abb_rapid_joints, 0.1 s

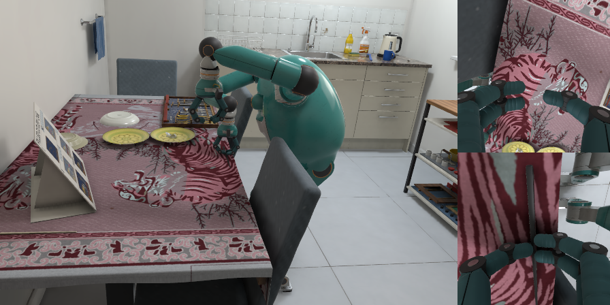R joints 92 18 -75 111 -112 95 107, 298 85 4, 0 2 -100, -100 -7 0, 1, tips 0 -10 129, 12 9 130, -12 8 130. L joints 109 113 -69 99 -71 103 34, 401 498 289, 0 0 -100, 94 34 0, 21, tips 0 20 130, 12 -18 130, -12 -18 130. Torso joints 398. Base. Camera 450 1707 690, -9 -92 -38, -100 8 6
T_ROB_R: MoveAbsJ [91.8,17.7,-75.3,111.2,-112.3,95.0,106.7], vmax, fine, tool0;
T_ROB_R: g_MoveTo 0.9;
T_ROB_R: Set_thumb [0.0,-9.7,128.7];
T_ROB_R: Set_index [11.5,8.5,130.0];
T_ROB_R: Set_middle [-11.5,8.1,130.1];
T_ROB_L: MoveAbsJ [108.7,113.4,-68.7,98.8,-70.9,102.9,34.2], vmax, fine, tool0;
T_ROB_L: g_MoveTo 21.4;
T_ROB_L: Set_thumb [0.0,20.2,129.7];
T_ROB_L: Set_index [11.5,-18.4,130.3];
T_ROB_L: Set_middle [-11.5,-18.3,130.3];
Set_torso [397.8];
Set_base [0.0,0.0,0.0];

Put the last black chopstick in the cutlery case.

T_ROB_R: MoveAbsJ [92.8,17.8,-73.8,112.1,-110.8,96.2,107.4], vmax, fine, tool0;
T_ROB_R: g_MoveTo 0.5;
T_ROB_R: Set_thumb [0.0,-8.2,127.8];
T_ROB_R: Set_index [11.5,5.9,129.2];
T_ROB_R: Set_middle [-11.5,6.4,129.2];
T_ROB_L: g_MoveTo 21.5;
T_ROB_L: Set_thumb [0.0,20.7,129.7];
T_ROB_L: Set_index [11.5,-18.5,130.2];
T_ROB_L: Set_middle [-11.5,-18.4,130.3];
Set_base [0.1,0.1,0.0];
